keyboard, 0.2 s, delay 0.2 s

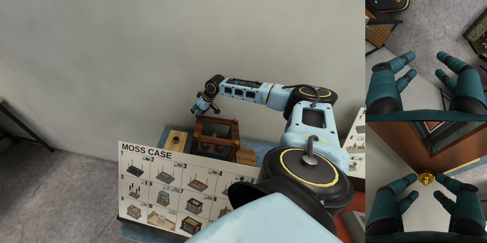R 89 490 577, -22 93 28, -72 4 -69, 30, tips 18 -23 131, 19 23 131, -19 22 131, -19 -22 131. L -551 401 -22, 0 100 0, -84 0 -55, 36, tips 19 26 131, 19 -26 131, -19 -26 131, -19 26 131. Base. Head -39 44. Camera 698, 0 70 72, 100 0 0

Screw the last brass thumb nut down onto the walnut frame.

R> f1 q2 L> x1
